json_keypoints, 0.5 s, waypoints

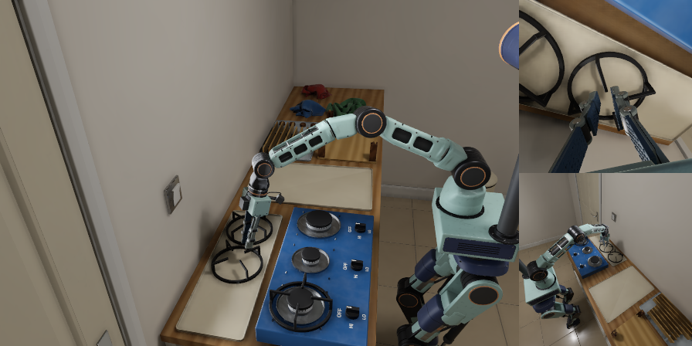R 712 226 945, 19 18 -96, -66 76 1, 21. Base. Camera 339 1294 1886, 24 -82 -51, -97 -25 -5
{"arm": {"points": [688.7, 204.3, 1060.2, 725.5, 210.5, 944.3, 698.6, 241.4, 944.7]}, "base": [0.0, 0.0, 0.000]}

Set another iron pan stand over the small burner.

{"arm": {"points": [687.4, 204.3, 1028.9, 724.3, 210.4, 913.0, 697.4, 241.4, 913.4]}, "base": [0.0, -0.1, 0.000]}
